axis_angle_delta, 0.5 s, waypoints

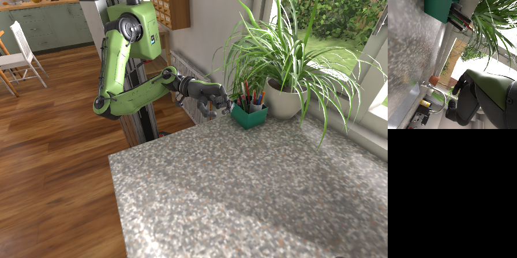R 589 -486 194, 52 -85 -12, 86 51 7, 5, tips 17 32 107, 18 62 108, 7 43 74, -10 41 66. Camera 682 -922 533, -28 70 -66, 94 33 -5

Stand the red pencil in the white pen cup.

position: -2.8 -11.5 -1.8; rotation: -0.55 0.59 -0.59 19.2; gripper: 0.6; thumb: 0.0 0.0 0.0; index: 0.0 0.0 0.0; middle: 0.0 0.0 0.0; ring: 0.0 0.0 0.0
